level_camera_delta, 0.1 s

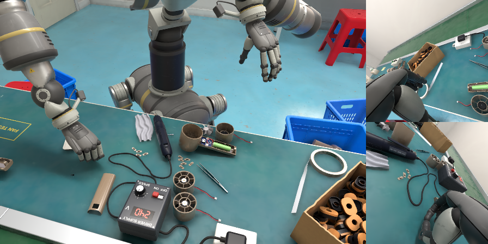R -232 553 489, 0 100 0, 81 0 -59, 0, tips 14 33 90, 16 45 92, 6 38 56, -8 35 49, -18 34 45. L 189 349 618, 0 100 0, -49 0 87, 81, tips 13 10 103, 18 -89 104, 3 -90 105, -11 -90 102, -24 -88 86. Camera 1316, 1 65 76, 100 -2 0

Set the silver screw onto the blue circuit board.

R505467499500504500500t500503499i500497499r500500500l500500500 L500499500500500500500
